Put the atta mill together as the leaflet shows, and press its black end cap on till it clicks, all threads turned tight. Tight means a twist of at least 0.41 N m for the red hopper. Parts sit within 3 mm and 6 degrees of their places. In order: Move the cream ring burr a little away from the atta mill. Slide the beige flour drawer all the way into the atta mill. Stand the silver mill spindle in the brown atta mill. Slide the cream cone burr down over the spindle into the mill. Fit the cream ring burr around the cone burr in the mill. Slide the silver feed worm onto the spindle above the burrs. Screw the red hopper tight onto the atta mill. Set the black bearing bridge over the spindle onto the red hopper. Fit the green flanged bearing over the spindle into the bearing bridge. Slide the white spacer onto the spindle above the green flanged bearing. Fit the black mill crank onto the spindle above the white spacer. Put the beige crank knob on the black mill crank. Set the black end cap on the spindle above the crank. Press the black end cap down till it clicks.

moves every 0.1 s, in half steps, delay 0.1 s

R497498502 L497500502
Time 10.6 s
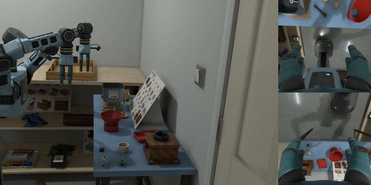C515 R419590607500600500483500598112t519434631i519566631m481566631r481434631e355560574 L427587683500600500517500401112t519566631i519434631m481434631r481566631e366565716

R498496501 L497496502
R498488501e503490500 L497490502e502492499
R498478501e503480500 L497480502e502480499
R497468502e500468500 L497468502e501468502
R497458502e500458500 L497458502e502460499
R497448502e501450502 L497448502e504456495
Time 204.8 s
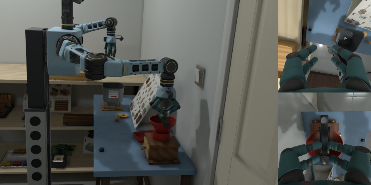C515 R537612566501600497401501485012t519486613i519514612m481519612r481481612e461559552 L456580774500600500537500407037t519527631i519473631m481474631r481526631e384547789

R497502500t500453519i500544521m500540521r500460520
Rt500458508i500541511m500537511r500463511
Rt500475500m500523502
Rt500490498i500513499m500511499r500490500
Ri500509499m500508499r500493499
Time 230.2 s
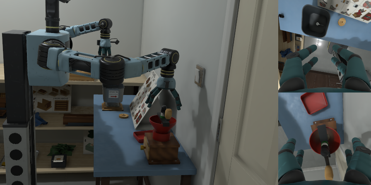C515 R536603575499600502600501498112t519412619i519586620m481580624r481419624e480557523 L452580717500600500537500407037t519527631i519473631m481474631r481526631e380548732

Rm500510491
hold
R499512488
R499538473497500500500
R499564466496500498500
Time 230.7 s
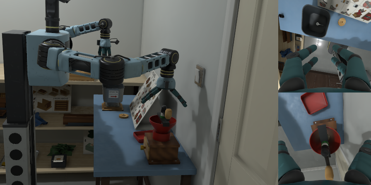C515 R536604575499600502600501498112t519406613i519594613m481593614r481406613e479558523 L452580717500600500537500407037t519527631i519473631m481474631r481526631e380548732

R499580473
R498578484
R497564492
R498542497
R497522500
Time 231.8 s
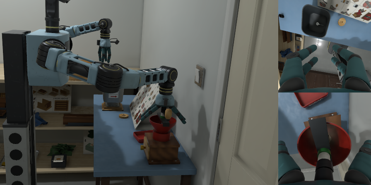C515 R536622570500600500600500498112t519406613i519594613m481593614r481405613e477564521 L452580717500600500537500407037t519527631i519473631m481474631r481526631e380548732

R499514498
R497516500
R496518498
R498520497
hold
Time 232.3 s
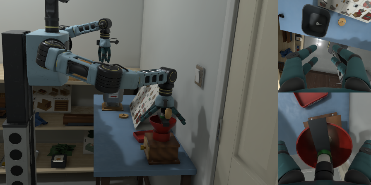C515 R536623571500600501600500498112t519406613i519594613m481593614r481405613e477564521 L452580717500600500537500407037t519527631i519473631m481474631r481526631e380548732

hold
hold
R500486497
R499468496
R498434497
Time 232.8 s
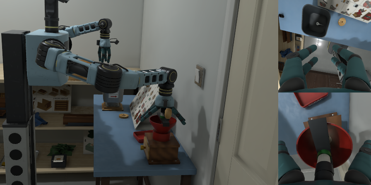C515 R536622571500600501600500498112t519406613i519594613m481593614r481405613e478564521 L453580717500600500537500407037t519527631i519473631m481474631r481526631e381548732

R488406497
R460394493
R432400489
R411416485498500501500
R400428483
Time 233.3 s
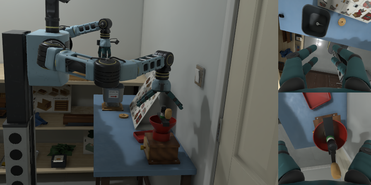C515 R527602569501600501600499498112t519406613i519594613m481593614r481405613e475557514 L452580717500600500537500407037t519527631i519473631m481474631r481526631e380548732

R394438483
R395444484
R408454484
R426464488
R454478492
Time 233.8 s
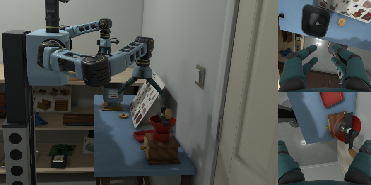C515 R507590566501600500600499498112t519406613i519594613m481593614r481405613e467553503 L452580717500600500537500407037t519527631i519473631m481474631r481526631e380548732

hold
hold
hold
hold
hold
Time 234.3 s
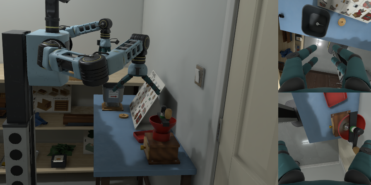C515 R504589566500600500600500497112t519406613i519594613m481593614r481405613e466553502 L452580717500600500537500407037t519527631i519473631m481474631r481526631e380548732

hold
hold
hold
hold
hold
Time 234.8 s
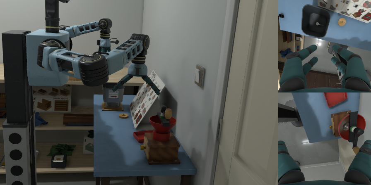C515 R504589566500600500600500498112t519406613i519594613m481593614r481405613e466553502 L452580717500600500537500407037t519527631i519473631m481474631r481526631e380548732

hold
hold
hold
hold
hold
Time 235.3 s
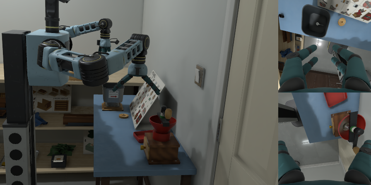C515 R504589566500600500600500498112t519406613i519594613m481593614r481405613e466553502 L452580717500600500537500407037t519527631i519473631m481474631r481526631e380548732

done
